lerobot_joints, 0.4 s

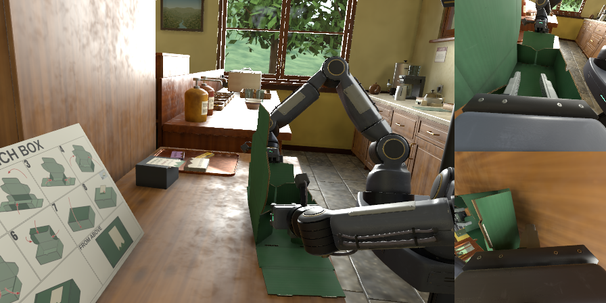R joints 9 35 5 100 21 51 -20, 469 -115 19, -2 63 -77, 2 -77 -63, 0. L joints 66 56 62 101 11 53 -107, 463 161 71, 13 -96 -24, -99 -14 0, 41. Torso joints 396. Base. Camera 604 945 419, 1 -97 -26, -100 -3 5
{"right_j1.pos": 9.0, "right_j2.pos": 34.5, "right_j3.pos": 5.4, "right_j4.pos": 99.8, "right_j5.pos": 20.9, "right_j6.pos": 50.6, "right_j7.pos": -20.2, "right_grip.pos": 0, "left_j1.pos": 66.1, "left_j2.pos": 55.8, "left_j3.pos": 62.5, "left_j4.pos": 101.3, "left_j5.pos": 11.1, "left_j6.pos": 53.1, "left_j7.pos": -106.7, "left_grip.pos": 37, "t1.pos": 395.5, "forward.pos": 0.0, "left.pos": 0.0, "turn_left.pos": 0.0}

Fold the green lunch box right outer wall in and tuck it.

{"right_j1.pos": 16.3, "right_j2.pos": 34.7, "right_j3.pos": 14.1, "right_j4.pos": 103.1, "right_j5.pos": 34.0, "right_j6.pos": 47.6, "right_j7.pos": -29.0, "right_grip.pos": 36, "left_j1.pos": 66.1, "left_j2.pos": 56.9, "left_j3.pos": 61.8, "left_j4.pos": 101.1, "left_j5.pos": 10.7, "left_j6.pos": 53.0, "left_j7.pos": -107.0, "left_grip.pos": 38, "t1.pos": 394.5, "forward.pos": 0.0, "left.pos": -0.2, "turn_left.pos": -0.1}
